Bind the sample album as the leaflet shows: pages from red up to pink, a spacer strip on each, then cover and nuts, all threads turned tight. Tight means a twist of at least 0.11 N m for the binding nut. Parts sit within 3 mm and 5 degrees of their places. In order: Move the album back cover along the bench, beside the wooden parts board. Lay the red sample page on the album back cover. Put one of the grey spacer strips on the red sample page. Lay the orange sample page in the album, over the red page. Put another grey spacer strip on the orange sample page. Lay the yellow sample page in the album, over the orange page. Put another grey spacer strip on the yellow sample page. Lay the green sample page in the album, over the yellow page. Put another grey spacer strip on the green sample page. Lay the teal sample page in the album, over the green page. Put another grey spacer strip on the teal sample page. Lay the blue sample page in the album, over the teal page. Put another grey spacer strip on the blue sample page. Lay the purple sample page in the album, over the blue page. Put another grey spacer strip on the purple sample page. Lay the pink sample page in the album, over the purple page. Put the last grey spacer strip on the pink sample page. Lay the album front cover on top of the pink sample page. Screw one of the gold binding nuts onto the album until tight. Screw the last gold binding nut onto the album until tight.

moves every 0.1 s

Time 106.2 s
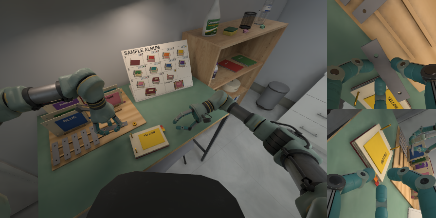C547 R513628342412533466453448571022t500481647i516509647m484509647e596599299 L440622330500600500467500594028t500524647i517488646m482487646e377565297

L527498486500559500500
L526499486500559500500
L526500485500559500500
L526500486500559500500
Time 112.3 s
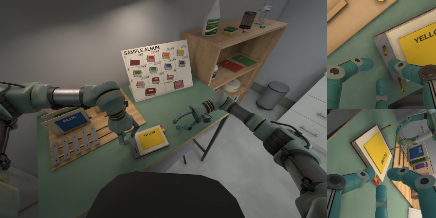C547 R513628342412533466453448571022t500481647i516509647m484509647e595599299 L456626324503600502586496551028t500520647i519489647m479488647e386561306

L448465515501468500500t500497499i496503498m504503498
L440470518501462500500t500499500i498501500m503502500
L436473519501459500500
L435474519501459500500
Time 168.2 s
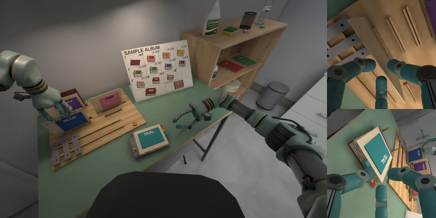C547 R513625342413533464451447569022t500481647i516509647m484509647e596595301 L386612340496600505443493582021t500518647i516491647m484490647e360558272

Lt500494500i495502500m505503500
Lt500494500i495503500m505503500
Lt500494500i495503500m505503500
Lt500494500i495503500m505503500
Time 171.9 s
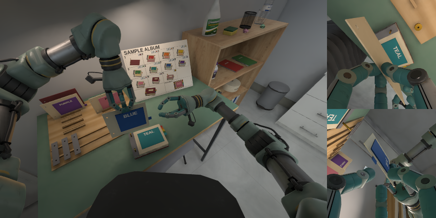C547 R496606340408500461510403476022t500481647i516509647m484509647e584606301 L461590331508598480460522589000t500508647i506495646m494495646e398555314

L515502498497501498500
hold
hold
hold
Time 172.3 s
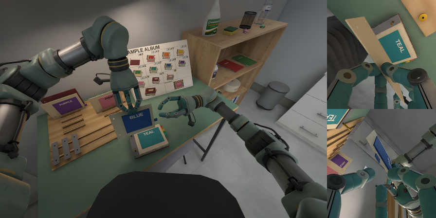C547 R496606340408500461510403477022t500481647i516509647m484509647e584606301 L467592331510597476462526589000t500508647i506495646m494495646e401556316

R500499499
hold
L500498499
L499498499
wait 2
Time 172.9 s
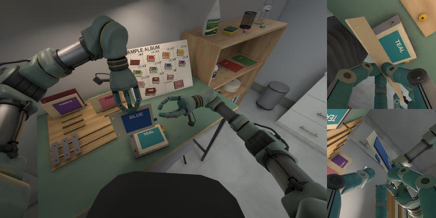C547 R496606340408500461510403477022t500481647i516509647m484509647e584606301 L467592331510597476462526589000t500508647i506495646m494495646e401556316

hold
R497498496 Lt500481488i479514483m521514483
R493498494 Lt500479487i477515481m523515481
R487497491499500499500 Lt500478486i476515480m523515480
R482497490
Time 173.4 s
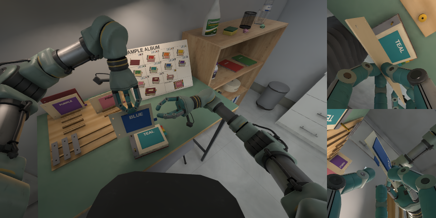C547 R494606339408500461510403477022t500481647i516509647m484509647e583607301 L467592331510597476462526589000t500507647i506495646m495495646e401556316

R480498489
R479499489
R480499490
R482498490
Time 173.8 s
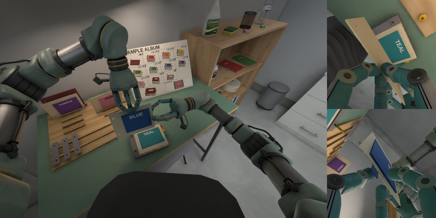C547 R486606336408500461509403478022t500481647i516509647m484509647e580609300 L467592331510597476462526589000t500507647i505495646m495495646e401556316

R486498492
R490499494t500505500i496498500m504498500
Rt500506500i495497500m505497500
Rt500506500m505497500
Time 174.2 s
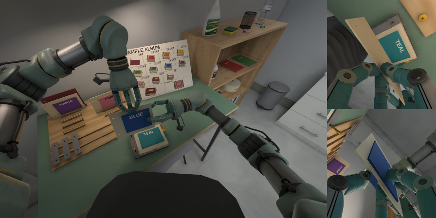C547 R482606334408500461509403478014t500485647i513508647m487507647e579610300 L467592331510597476462526589000t500507647i505495646m495495646e401556316

Rt500506500i495497500m505497500
Rt500506500i495497500m505497500
Rt500506500i497498500m505497500
Rt500500499i499500499m506497499
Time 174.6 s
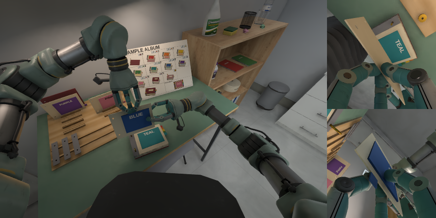C547 R482606334408500461509403478006t500490648i511506648m491505648e579610300 L467592331510597476462526589000t500507647i505495646m495495646e401556316

R500498498t500505497i492496496m506497497
Rt500513493i482489489m515492490
Rt500520489i473484481m522488483
Rt500521487i471483478m525487480
Rm524488481
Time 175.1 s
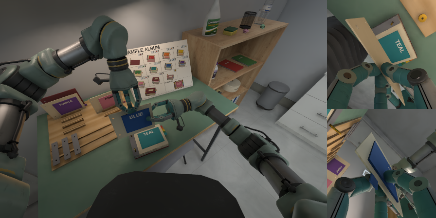C547 R482606334408500461509403478000t500493646i510506647m494502646e579610300 L467592331510597476462526589000t500507647i505495646m495495646e401556316

Ri472483478
Ri473483479
Lt500484490i481512486m518512486
Lt500494497i493504496m507504496
Lt500501500i501500500m499500500
Lt500502500i502499500m498499500
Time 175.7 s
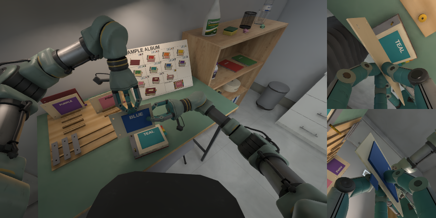C547 R482606334408500461509403477000t500493646i510506647m494502646e579610300 L467592331510597476462526589001t500509647i506495646m494495646e401556316

Rm524489482 Lt500503500i503499500m497499500
Lt500503499i503498499m497498499
Lt500508499i506497500m493497500
Li506497500
